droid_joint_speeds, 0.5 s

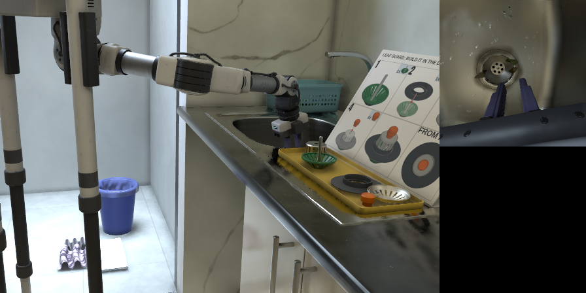R joints 87 85 -97 77 81 -68 -70, 688 -480 777, 22 -14 -97, 85 -46 26, 25. Torso joints 599. Base. Camera -646 -1026 1196, 82 51 -28, 54 -84 4

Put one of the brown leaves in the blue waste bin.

[-0.14, -0.12, -0.02, -0.33, 0.01, 0.12, -0.19, 0.77, 0.000, 0.000, 0.000, 0.000]
